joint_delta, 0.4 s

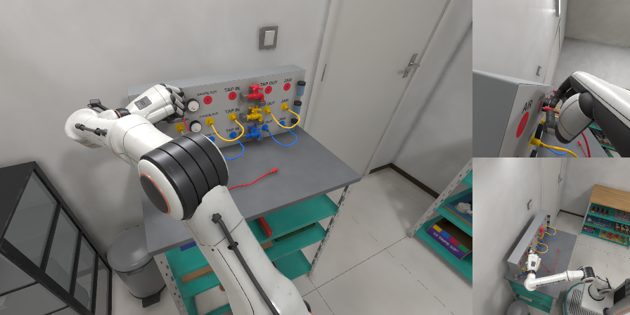R joints -26 32 75 -124 116 90, 757 21 231, 46 -64 -61, -5 -70 71, 0, tips 25 50 155, 26 78 156, 9 63 90, -15 61 80, -31 59 73. Torso joints 357. Base. Head -23 38. Camera 21 123 586, 72 -31 -62, -40 -92 0

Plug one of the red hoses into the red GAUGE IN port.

R503514480495499497500t501513494i502488494m500501499r500501499l501500499 B500500500
